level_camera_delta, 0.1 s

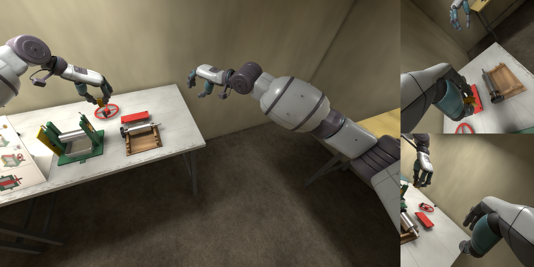R -17 397 629, -40 84 36, -61 -54 58, 38, tips 21 29 153, 33 88 155, 9 87 154. L -440 416 576, -15 98 16, -88 -6 -48, 18, tips 21 -36 153, 34 -73 155, 9 -76 155. Base. Head 0 48. Camera 660, 0 74 67, 100 0 0

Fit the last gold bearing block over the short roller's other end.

R500500500500500500501t500500500 L450477478499504500485t501489498i499507498m500506498 B500500500
